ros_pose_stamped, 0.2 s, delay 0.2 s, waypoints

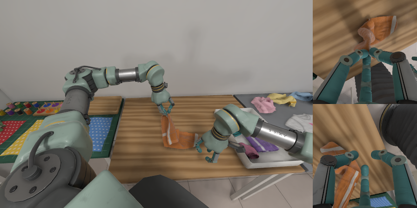R 447 40 929, 1 7 -100, -94 34 1, 31, tips 0 -24 146, 20 12 147, -20 12 147. L 494 300 999, 14 -21 -97, 69 -68 25, 4, tips 0 19 147, 4 2 148, -6 1 148. Base. Head 37 39. Camera 95 54 1438, 61 47 -63, 61 -80 0
right_pose: {position: {x: 0.4466, y: 0.0402, z: 0.9293}, orientation: {x: -0.575, y: 0.817, z: 0.024, w: 0.026}}
right_gripper: {position: 0.0310}
right_thumb: {thumb_x: 0.0000, thumb_y: -0.0235, thumb_z: 0.1463}
right_index: {index_x: 0.0203, index_y: 0.0116, index_z: 0.1469}
right_middle: {middle_x: -0.0204, middle_y: 0.0118, middle_z: 0.1470}
left_pose: {position: {x: 0.4942, y: 0.2997, z: 0.9986}, orientation: {x: 0.916, y: 0.381, z: 0.024, w: 0.126}}
left_gripper: {position: 0.0037}
left_thumb: {thumb_x: 0.0000, thumb_y: 0.0190, thumb_z: 0.1466}
left_index: {index_x: 0.0040, index_y: 0.0020, index_z: 0.1476}
left_middle: {middle_x: -0.0059, middle_y: 0.0014, middle_z: 0.1483}
base: {forward: 0.0000, left: 0.0000, turn_left: 0.000}
head: {pan: 0.650, tilt: 0.682}

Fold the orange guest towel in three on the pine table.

right_pose: {position: {x: 0.4470, y: 0.0405, z: 0.9301}, orientation: {x: -0.570, y: 0.821, z: 0.024, w: 0.022}}
right_gripper: {position: 0.0307}
right_thumb: {thumb_x: 0.0000, thumb_y: -0.0241, thumb_z: 0.1465}
right_index: {index_x: 0.0209, index_y: 0.0121, index_z: 0.1461}
right_middle: {middle_x: -0.0203, middle_y: 0.0116, middle_z: 0.1461}
left_pose: {position: {x: 0.4840, y: 0.3297, z: 0.9586}, orientation: {x: 0.917, y: 0.379, z: 0.034, w: 0.118}}
left_gripper: {position: 0.0192}
left_thumb: {thumb_x: 0.0000, thumb_y: 0.0017, thumb_z: 0.1380}
left_index: {index_x: -0.0225, index_y: 0.0131, index_z: 0.1279}
left_middle: {middle_x: 0.0220, middle_y: 0.0130, middle_z: 0.1282}
base: {forward: -0.0003, left: -0.0001, turn_left: 0.000}
head: {pan: 0.633, tilt: 0.688}
